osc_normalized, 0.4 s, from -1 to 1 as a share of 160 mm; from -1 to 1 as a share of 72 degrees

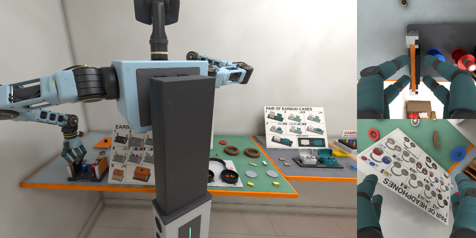R 332 -360 380, 0 0 -100, 0 100 0, 112, tips 19 -66 131, 19 66 131, -19 66 131, -19 -66 131. L 405 341 85, 1 3 -100, -58 -81 -3, 20, tips 19 18 131, 19 -18 131, -19 -18 131, -19 18 131. Base. Camera -513 275 590, 79 -50 -35, -53 -85 0

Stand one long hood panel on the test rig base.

[0.000, 0.000, 0.000, 0.000, 0.000, 0.000, -1.00, 0.000, 0.000, 0.000, 0.000, 0.000, 0.000, 0.000, 0.000, 0.000, 0.000, 0.000, 0.000, 0.052, -0.354, 0.133, -0.006, 0.001, 0.231, 0.64, 0.000, 0.000, 0.000, 0.000, 0.000, 0.000, 0.000, 0.000, 0.000, 0.000, 0.000, 0.000, 0.000, 0.000, 0.000]
